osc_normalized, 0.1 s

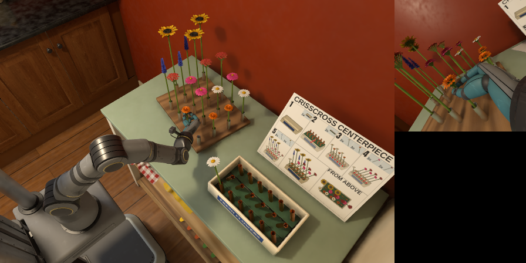R 607 34 135, 33 93 -16, 94 -33 3, 0, tips 13 31 105, 14 46 105, 5 37 60. Base. Camera 161 -537 1017, 38 44 -81, 74 -67 -1

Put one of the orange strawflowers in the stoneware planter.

[0.000, 0.000, 0.000, 0.000, 0.000, 0.000, 1.00, 0.000, 0.000, 0.000, 0.000, 0.000, 0.000, 0.000, 0.000, 0.000, 0.000, 0.000, 0.000]
